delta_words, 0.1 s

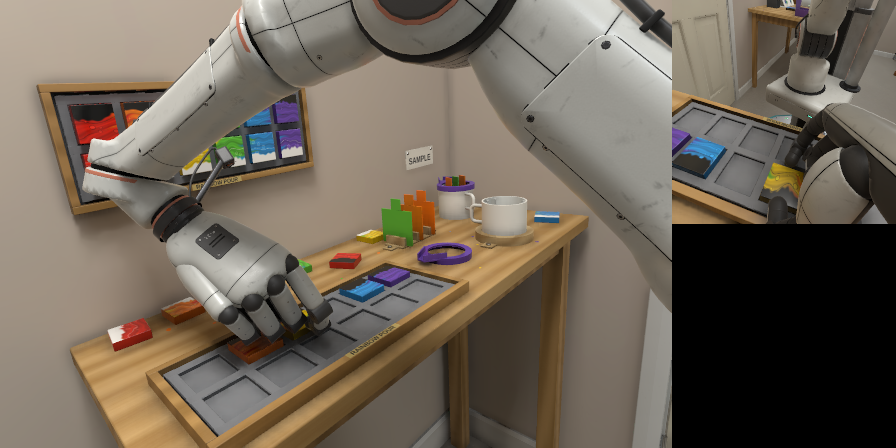R -74 263 486, 32 90 31, 69 1 -73, 29, tips 23 31 155, 24 98 156, 9 64 89, -14 61 80, -31 59 72. Base. Camera 280, -3 26 97, 100 10 0

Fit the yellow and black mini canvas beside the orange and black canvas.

R left 1 close 1t500501500i500500500m500499506r500497504l501498505
